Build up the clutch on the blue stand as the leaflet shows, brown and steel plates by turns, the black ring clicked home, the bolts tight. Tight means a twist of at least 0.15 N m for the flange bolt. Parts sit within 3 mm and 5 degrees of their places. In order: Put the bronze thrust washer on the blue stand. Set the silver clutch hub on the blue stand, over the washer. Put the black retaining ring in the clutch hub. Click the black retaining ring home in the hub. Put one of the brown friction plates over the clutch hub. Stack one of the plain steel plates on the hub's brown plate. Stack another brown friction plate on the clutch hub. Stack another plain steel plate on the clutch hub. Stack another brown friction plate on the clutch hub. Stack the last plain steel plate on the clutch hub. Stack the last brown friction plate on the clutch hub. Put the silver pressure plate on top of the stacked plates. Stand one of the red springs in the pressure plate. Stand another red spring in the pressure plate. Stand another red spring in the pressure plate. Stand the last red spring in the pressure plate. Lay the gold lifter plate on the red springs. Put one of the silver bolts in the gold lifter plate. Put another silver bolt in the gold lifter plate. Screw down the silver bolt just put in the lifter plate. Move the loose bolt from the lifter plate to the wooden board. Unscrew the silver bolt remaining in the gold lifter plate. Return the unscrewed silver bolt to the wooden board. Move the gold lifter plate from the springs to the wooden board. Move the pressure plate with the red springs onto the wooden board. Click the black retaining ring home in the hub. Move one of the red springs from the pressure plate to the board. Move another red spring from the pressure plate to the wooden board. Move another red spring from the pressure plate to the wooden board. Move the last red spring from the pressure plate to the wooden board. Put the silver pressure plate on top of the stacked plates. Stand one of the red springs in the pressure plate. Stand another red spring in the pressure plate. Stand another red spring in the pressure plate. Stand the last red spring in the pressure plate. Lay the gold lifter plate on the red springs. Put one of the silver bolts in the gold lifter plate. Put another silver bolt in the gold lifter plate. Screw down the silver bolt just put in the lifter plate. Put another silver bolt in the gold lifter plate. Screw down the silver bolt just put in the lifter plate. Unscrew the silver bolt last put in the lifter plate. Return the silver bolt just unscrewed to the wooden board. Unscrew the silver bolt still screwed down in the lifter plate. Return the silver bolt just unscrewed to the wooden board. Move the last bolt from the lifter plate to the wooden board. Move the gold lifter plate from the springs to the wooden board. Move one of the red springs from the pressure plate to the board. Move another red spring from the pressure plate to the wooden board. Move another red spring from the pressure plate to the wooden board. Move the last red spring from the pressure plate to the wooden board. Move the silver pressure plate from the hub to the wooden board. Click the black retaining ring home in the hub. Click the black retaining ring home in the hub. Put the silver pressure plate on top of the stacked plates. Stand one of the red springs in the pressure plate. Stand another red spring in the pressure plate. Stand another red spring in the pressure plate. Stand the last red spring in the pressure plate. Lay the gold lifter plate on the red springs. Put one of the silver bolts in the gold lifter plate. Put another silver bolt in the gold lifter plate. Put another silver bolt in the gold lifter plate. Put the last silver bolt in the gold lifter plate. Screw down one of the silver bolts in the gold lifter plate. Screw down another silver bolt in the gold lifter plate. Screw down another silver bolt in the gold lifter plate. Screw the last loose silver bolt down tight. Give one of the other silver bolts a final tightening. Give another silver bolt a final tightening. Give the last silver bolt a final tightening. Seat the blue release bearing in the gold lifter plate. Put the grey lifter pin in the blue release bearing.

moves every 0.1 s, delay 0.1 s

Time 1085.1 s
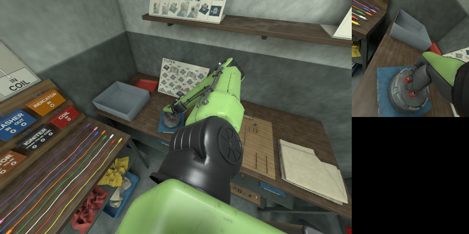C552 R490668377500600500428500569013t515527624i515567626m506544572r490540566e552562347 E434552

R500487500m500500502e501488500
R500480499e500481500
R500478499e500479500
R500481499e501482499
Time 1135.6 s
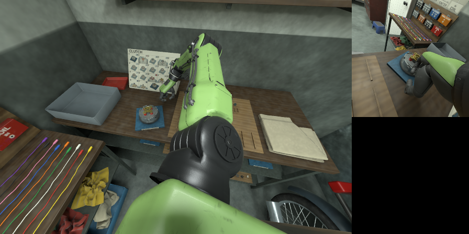C552 R490635388504599487411498454009t518529606i518564608m506544574r490540566e528546355 E434552

B495500434
B495500442
B496500453
B497500466
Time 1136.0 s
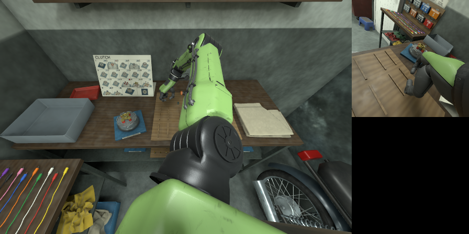C552 R490635388504599487411498454009t518529606i518564608m506544574r490540566e528546355 E434552

B498500480
R498500500
R497500499
hold
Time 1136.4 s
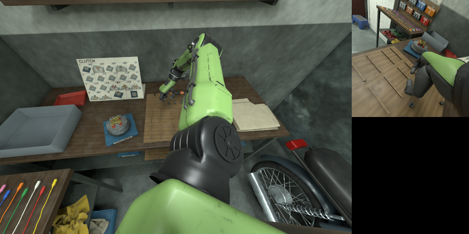C552 R490635388504599488411498454009t518529606i518564608m506544574r490540566e528546355 E434552

hold
hold
hold
R501502502500504500500t500498500i500502500
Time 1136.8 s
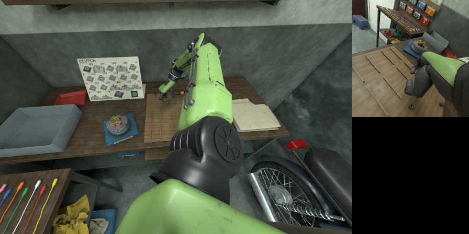C552 R490635388504599487411498454009t518529606i518564608m506544574r490540566e528546355 E434552

R503504504500509500500
R505506507500513500500
R506508509499516499500
R506509510499518499500
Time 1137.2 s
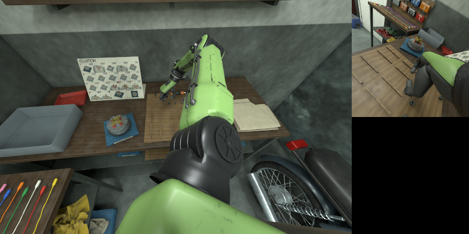C552 R491637390503599487407498464012t518528606i518566608m506544574r490540566e531547355 E434552

R505509510499519500500
R505510510499519500500
R506510510499518499500
R506510511499518499500
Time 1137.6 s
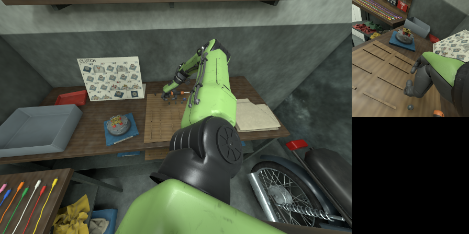C552 R493641394500599485400499491012t518527606i518566608m506544574r490540566e537550353 E434552

R506509511499518499500
R506510511499518499500
R506510511499518499500
R506510510499518500500
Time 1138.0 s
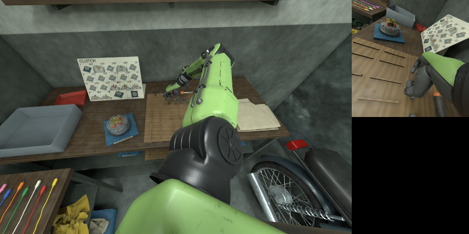C552 R496645398497599483402500519012t518527606i518566608m506544574r490540566e541553352 E434552

R506509510499518500500
R506509510498518499500
R506509510498518499500
R507509510499518499500
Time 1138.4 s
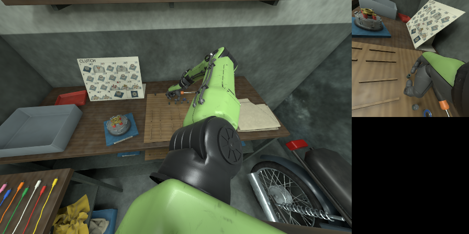C552 R498649403493598482411502545012t518527606i518566608m506544574r490540566e544555351 E434552

R507508509499518499500
R507507507499517499500
R507506506499515499500
R505505505499512499500
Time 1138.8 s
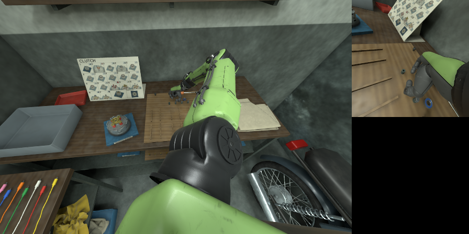C552 R501653407490598482426504567012t518527606i518566608m506544574r490540566e545557351 E434552

R503504503499509499500
R502502502499505500500
R501501501500503500500
hold
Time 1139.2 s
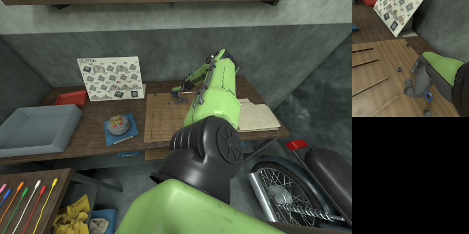C552 R503654408488598482436506576012t518527606i518566608m506544574r490540566e545557351 E434552

hold
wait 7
R501500500
hold
hold
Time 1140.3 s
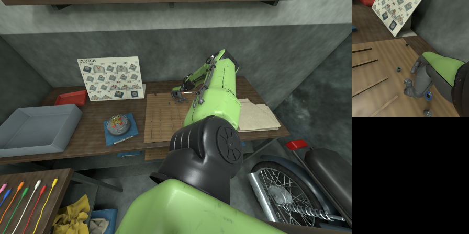C552 R503655408488598482437506577012t518527606i518566608m506544574r490540566e545557351 E434552

hold
R500503499501502499500
R500507498503505499500
R500509498504507499500
